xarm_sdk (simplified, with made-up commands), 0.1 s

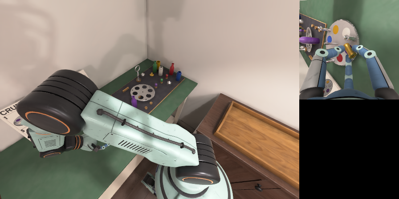R 350 125 858, -20 -66 -73, 17 71 -69, 22, tips 0 -21 147, 15 8 151, -17 8 151. Base. Camera 23 154 1503, 41 -47 -78, -76 -65 0
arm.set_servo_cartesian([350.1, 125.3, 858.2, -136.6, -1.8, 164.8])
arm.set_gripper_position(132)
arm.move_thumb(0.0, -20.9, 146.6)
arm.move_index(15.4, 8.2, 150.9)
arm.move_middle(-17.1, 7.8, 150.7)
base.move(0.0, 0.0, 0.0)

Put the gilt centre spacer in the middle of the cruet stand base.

arm.set_servo_cartesian([359.7, 132.9, 869.6, -148.6, -7.0, 168.4])
arm.set_gripper_position(43)
arm.move_thumb(0.0, -21.4, 146.6)
arm.move_index(8.3, 6.0, 148.4)
arm.move_middle(-9.7, 6.5, 148.5)
base.move(-0.1, -0.1, 0.0)
